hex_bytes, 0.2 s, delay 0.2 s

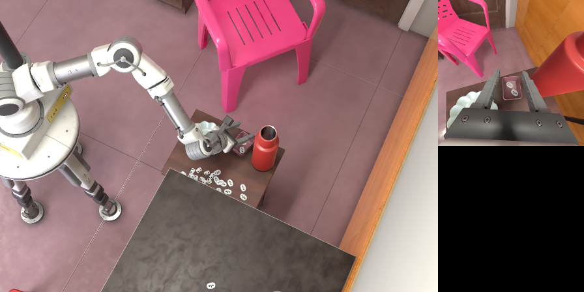R 78 1834 763, 56 66 50, 67 -1 -75, 48. Camera 1943, 0 93 36, 100 0 0

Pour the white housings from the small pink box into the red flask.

72D82A7F385E7CC7A92E0
